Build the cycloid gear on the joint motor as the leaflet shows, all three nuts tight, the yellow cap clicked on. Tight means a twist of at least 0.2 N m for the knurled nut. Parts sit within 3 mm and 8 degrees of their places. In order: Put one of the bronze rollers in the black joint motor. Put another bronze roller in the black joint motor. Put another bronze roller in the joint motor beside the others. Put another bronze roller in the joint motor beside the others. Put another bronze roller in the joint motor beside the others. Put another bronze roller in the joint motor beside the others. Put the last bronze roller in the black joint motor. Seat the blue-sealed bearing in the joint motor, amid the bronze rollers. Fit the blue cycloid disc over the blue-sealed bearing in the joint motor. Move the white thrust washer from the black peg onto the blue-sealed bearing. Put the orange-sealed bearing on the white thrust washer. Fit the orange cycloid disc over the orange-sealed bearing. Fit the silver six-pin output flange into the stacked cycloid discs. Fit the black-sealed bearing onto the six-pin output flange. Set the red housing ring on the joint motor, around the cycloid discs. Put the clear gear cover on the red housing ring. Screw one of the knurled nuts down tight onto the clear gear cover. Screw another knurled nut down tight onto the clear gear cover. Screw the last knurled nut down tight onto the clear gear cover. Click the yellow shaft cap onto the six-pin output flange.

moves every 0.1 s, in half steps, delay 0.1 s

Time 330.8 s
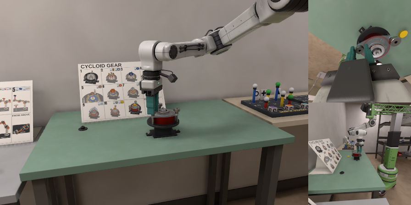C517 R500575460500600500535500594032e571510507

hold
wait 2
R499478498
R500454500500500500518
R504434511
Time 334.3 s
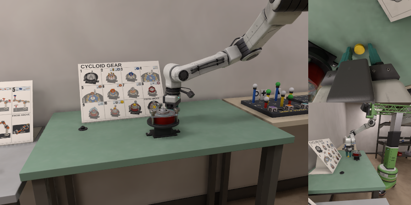C517 R522601504500600500535500594050e604517509

R500500500500500500460
R499500498500500500460
hold
hold
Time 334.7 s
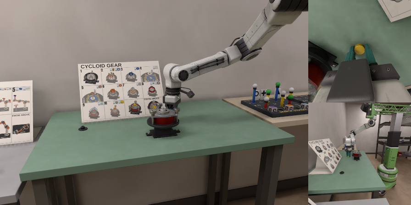C517 R522601504500600500535500594031e604517509

R500498500
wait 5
R500474500e500482509
R500446500e504468516
R500416500e509456520
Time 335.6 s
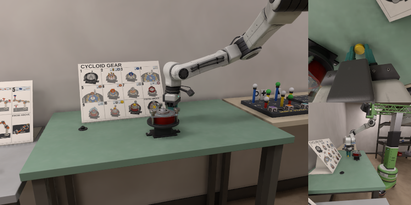C517 R522597504500600500535500594031e604516510

R499398498e510450522
R497388495e501444522
R492394482e495448519
R481418451e475466512
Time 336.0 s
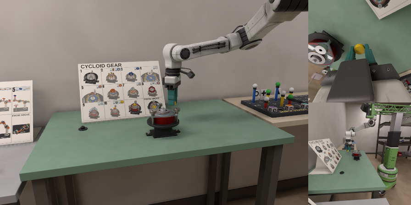C517 R522576503499600501535500594031e606506514

R470448418e452488504
R464474399e438508496
R463490394e431514491
R466500402
